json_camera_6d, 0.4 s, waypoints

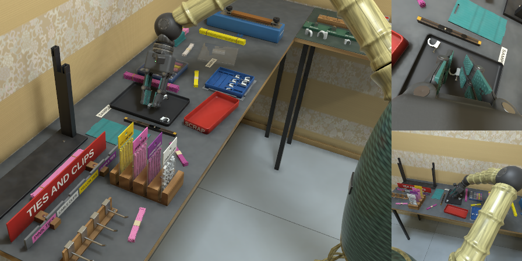R -137 -93 1441, -23 97 5, -95 -23 21, 26. Base. Camera 841, 8 -79 -60
{"arm": {"position": [-0.137, -0.093, 1.441], "rotation": [-0.215, -0.005, -0.977, -0.949, -0.235, 0.210], "gripper": 0.026}, "base": [0.000, 0.000, 0.000]}

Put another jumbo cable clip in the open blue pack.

{"arm": {"position": [-0.137, -0.097, 1.437], "rotation": [-0.215, -0.003, -0.977, -0.949, -0.235, 0.210], "gripper": 0.019}, "base": [0.000, 0.000, 0.000]}
